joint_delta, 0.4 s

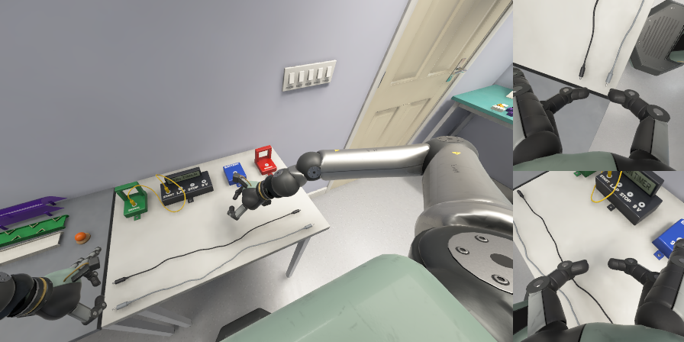R joints 66 63 -89 128 -31 -21 169, 492 -96 927, 43 57 -70, 82 -58 3, 26, tips 0 -23 129, 23 103 129, 0 21 131, -23 101 131. L joints 70 81 -80 137 -71 -11 156, 379 294 916, 17 -18 -97, -96 -24 -13, 26, tips 0 23 129, 23 -103 129, 0 -21 130, -23 -103 129. Torso joints 751. Base. Camera 127 -31 1477, 63 -27 -73, -39 -92 0

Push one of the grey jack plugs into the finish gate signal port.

R577547496524320564463499t500500500i500500501m500500500r500502499 L593348343511374401600501t500500500i500501501m500500500r500500500 B500500500
